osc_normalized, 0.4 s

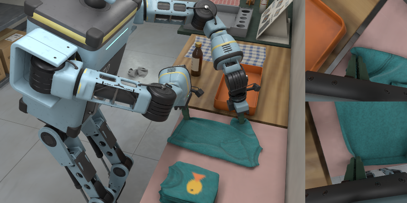R 362 162 816, 24 1 -97, 2 -100 -1, 2. L 583 219 816, 24 10 -97, 44 -90 1, 4. Base. Camera 599 -904 1703, -28 75 -60, 94 35 0

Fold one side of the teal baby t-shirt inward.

[-0.017, -0.002, 0.044, 0.000, 0.000, 0.000, 1.00, -0.015, 0.009, 0.044, 0.000, 0.000, 0.000, 0.88, 0.000, 0.000, 0.000]
